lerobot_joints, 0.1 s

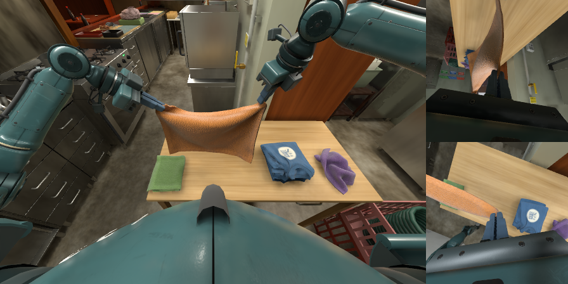R joints 104 46 -87 106 93 -82 -152, 492 -151 1189, 29 17 -94, 55 -83 2, 2. L joints 51 48 -30 108 88 -82 -34, 491 170 1162, 29 -62 -73, 95 25 16, 3. Torso joints 503. Base. Head 0 49. Camera 107 0 1428, 66 0 -75, 0 -100 0
{"right_j1.pos": 103.7, "right_j2.pos": 45.7, "right_j3.pos": -87.4, "right_j4.pos": 105.9, "right_j5.pos": 92.9, "right_j6.pos": -82.4, "right_j7.pos": -152.4, "right_grip.pos": 2, "left_j1.pos": 50.8, "left_j2.pos": 48.2, "left_j3.pos": -30.2, "left_j4.pos": 108.4, "left_j5.pos": 88.1, "left_j6.pos": -82.4, "left_j7.pos": -34.0, "left_grip.pos": 3, "t1.pos": 502.5, "forward.pos": 0.0, "left.pos": 0.0, "turn_left.pos": 0.0, "pan.pos": 0.1, "tilt.pos": 48.8}

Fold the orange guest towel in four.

{"right_j1.pos": 104.2, "right_j2.pos": 45.9, "right_j3.pos": -90.1, "right_j4.pos": 106.7, "right_j5.pos": 90.5, "right_j6.pos": -80.6, "right_j7.pos": -152.3, "right_grip.pos": 0, "left_j1.pos": 52.9, "left_j2.pos": 48.5, "left_j3.pos": -31.4, "left_j4.pos": 109.1, "left_j5.pos": 85.4, "left_j6.pos": -83.7, "left_j7.pos": -35.2, "left_grip.pos": 1, "t1.pos": 503.3, "forward.pos": 0.1, "left.pos": -0.2, "turn_left.pos": 0.0, "pan.pos": 0.1, "tilt.pos": 48.8}
